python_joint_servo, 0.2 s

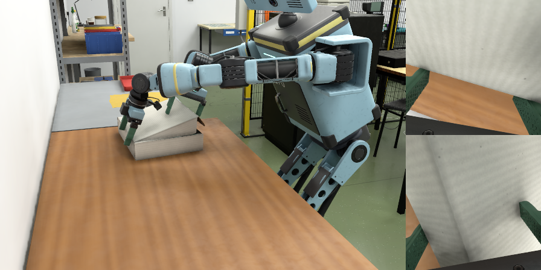R joints 97 24 -72 112 -127 100 163, 507 -61 99, 38 3 -92, 92 8 38, 110. L joints 115 -9 -107 26 -82 58 41, 732 -8 63, 37 -14 -92, -4 99 -16, 105. Torso joints 393. Base. Camera 835 1349 561, -26 -90 -35, -96 28 0
right.servo_j([1.690, 0.417, -1.260, 1.959, -2.223, 1.741, 2.852])
right.gripper.move(0.110)
left.servo_j([2.011, -0.163, -1.874, 0.458, -1.439, 1.010, 0.719])
left.gripper.move(0.105)
torso.move(0.393)
base.move(0.000, 0.000, 0.000)

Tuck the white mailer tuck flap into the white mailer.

right.servo_j([1.705, 0.404, -1.247, 1.917, -2.196, 1.749, 2.834])
right.gripper.move(0.107)
left.servo_j([2.006, -0.166, -1.870, 0.454, -1.433, 1.013, 0.715])
